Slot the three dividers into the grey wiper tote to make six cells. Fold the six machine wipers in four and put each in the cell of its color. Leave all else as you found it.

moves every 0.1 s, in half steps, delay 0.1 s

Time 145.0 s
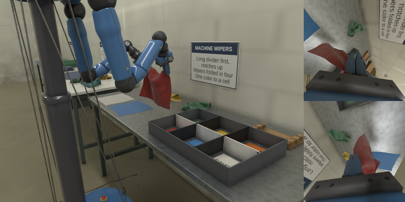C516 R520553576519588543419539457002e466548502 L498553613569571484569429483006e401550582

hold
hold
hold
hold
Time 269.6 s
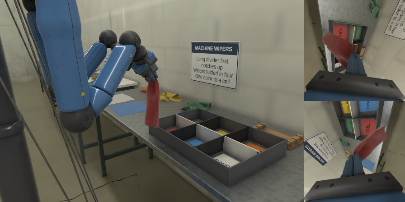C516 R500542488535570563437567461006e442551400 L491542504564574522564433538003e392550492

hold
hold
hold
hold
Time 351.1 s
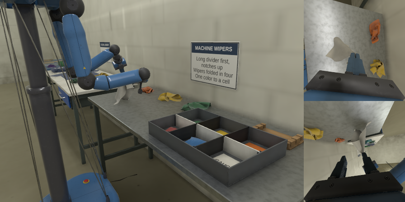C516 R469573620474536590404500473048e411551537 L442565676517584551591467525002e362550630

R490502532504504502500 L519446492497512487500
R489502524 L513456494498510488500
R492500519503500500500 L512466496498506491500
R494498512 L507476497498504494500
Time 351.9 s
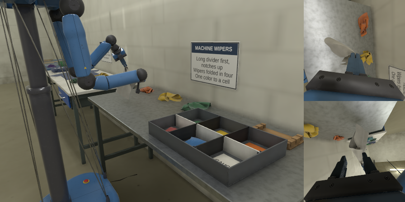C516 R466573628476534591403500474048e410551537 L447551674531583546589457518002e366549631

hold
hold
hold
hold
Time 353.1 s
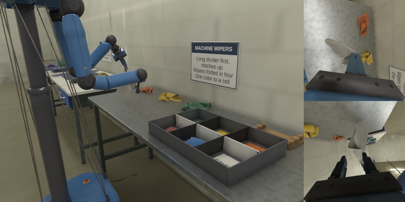C516 R466573628476534591403500474048e410551537 L447551674531583546589457518002e366549631

hold
hold
hold
hold
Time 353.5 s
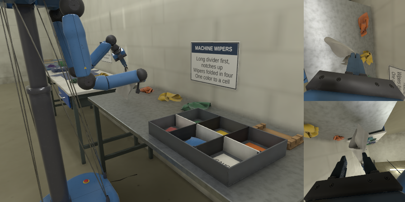C516 R466573628476534591403500474048e410551537 L447551674531583546589457518002e366549631

hold
hold
hold
hold
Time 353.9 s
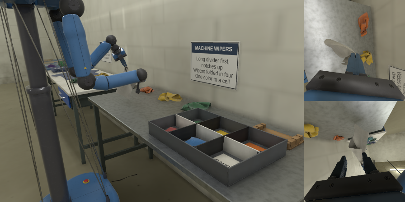C516 R466573628476534591403500474048e410551537 L447551674531583546589457518002e366549631

hold
hold
hold
hold
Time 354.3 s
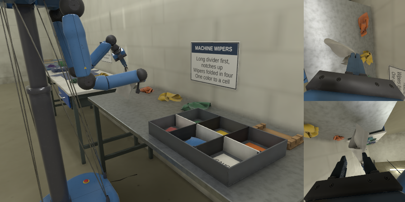C516 R466573628476534591403500474048e410551537 L447551674531583546589457518002e366549631

hold
hold
hold
hold
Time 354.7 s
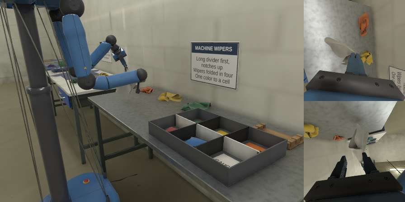C516 R466573628476534591403500474048e410551537 L447551674531583546589457518002e366549631

hold
hold
hold
hold
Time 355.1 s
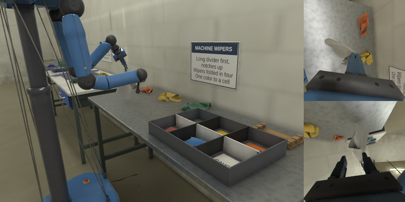C516 R466573628476534591403500474048e410551537 L447551674531583546589457518002e366549631

hold
hold
hold
hold
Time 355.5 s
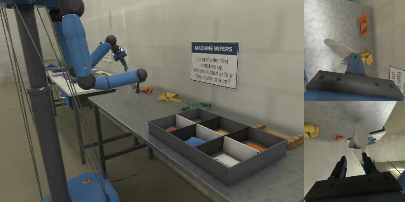C516 R466573628476534591403500474048e410551537 L447551674531583546589457518002e366549631

hold
hold
hold
hold
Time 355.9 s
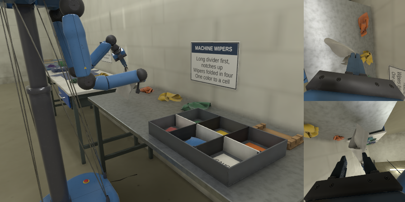C516 R466573628476534591403500474048e410551537 L447551674531583546589457518002e366549631

hold
hold
hold
hold
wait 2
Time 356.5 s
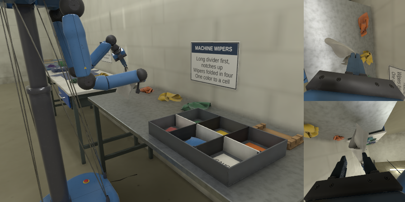C516 R466573628476534591403500474048e410551537 L447551674531583546589457518002e366549631

hold
hold
hold
hold
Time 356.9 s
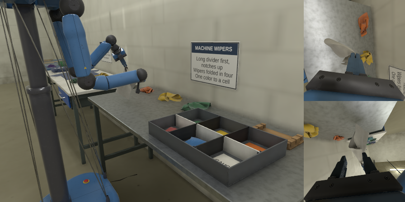C516 R466573628476534591403500474048e410551537 L447551674531583546589457518002e366549631

hold
R498500501502504499500 L503500500500498500500
R498500504500508497500 L506500501500496500500
R496498508500510497500 L509500498502494499500
R496498511502512496500 L513498497502492499500
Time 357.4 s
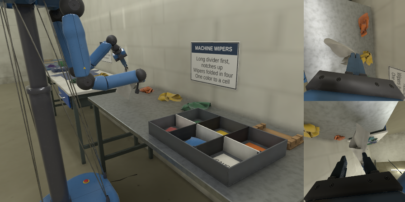C516 R466573629480534592402501478048e408551536 L448551674530583547588457520002e367549631

R494498512501516494500 L516498497500490500500
R494498515499518493500 L519500498500490500500
R494498515501520492500 L520500496500488500500
R495498517501520492500 L520500496499488498500
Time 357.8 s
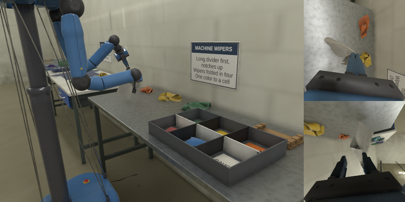C516 R465573632490534593401505488048e404551533 L451552673527583549587457525002e371548631

R495496517501520492500 L520500496499488498500
R497496515502520493500 L519500498500488500500
R500496518502520493500 L519500498500488500500
R500496523501520492500 L520500496500486500500
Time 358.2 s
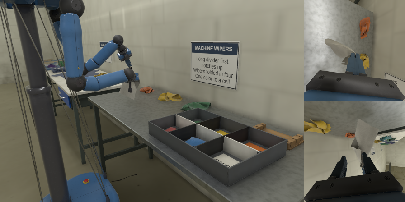C516 R464572636509534594401512505048e399550528 L456552673522583551584457534002e378547632

R503496526501520492500 L520500496500486500500
R506498526501520494500 L520500496500488500500
R507498528501520494500 L519500498500488500500
R508496529501520492500 L519500498500488500500
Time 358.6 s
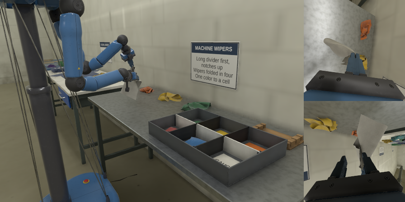C516 R465572642525532591404517521048e400550527 L460552672516583553580457543002e384544632

R508496529501520492500 L519500498500488500500
R507496528501520492500 L519500498500488500500
R506496523501518494500 L517500496500490497500
R506496521501514494500 L513500497499490498500
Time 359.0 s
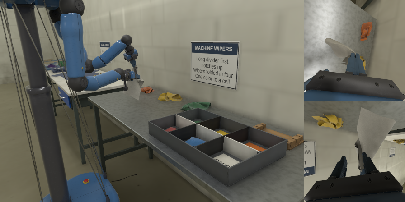C516 R467571648541530586409523535048e403550529 L465552672511583555575457550002e389542632

R504496515502510496500 L509498498500492500500
R502498509500508497500 L507498499
R501498504 L504500499500498500500
hold
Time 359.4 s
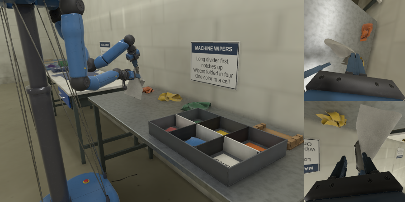C516 R468570651548528583413525542048e404551531 L467552671509583555573457553002e392541632

hold
hold
hold
hold
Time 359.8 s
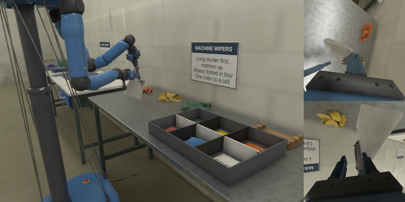C516 R468570651548528583413526542048e404551531 L467552671509583555573457553002e392541632

hold
hold
R500500500
hold
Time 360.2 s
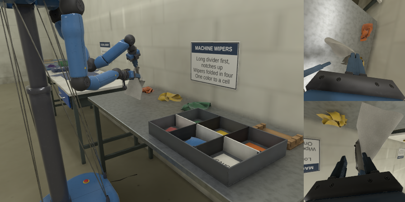C516 R468570651548528583413525542048e404551531 L467552671509583555573457553002e392541632

hold
R503500503500500500482
R505502509
R506506513
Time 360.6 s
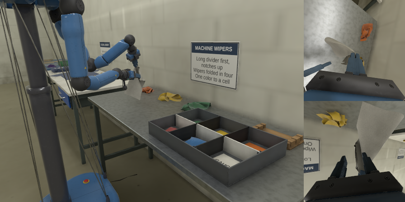C516 R469570652548528583413525542040e404551532 L467552671509583555573457553002e392541632

R507508518
R510508522
R511510527
R511510527
